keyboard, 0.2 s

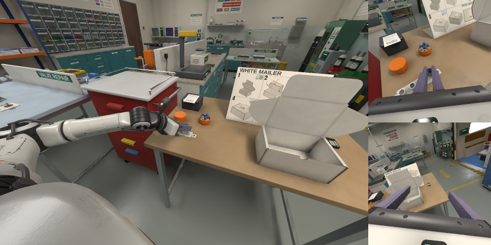R 491 99 -28, 44 38 81, 72 39 -57, 128. L 16 377 482, 61 57 55, 67 0 -74, 13. Base. Head 35 36. Camera 428, 0 59 81, 100 0 0

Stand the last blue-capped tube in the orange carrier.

L> r16 x4
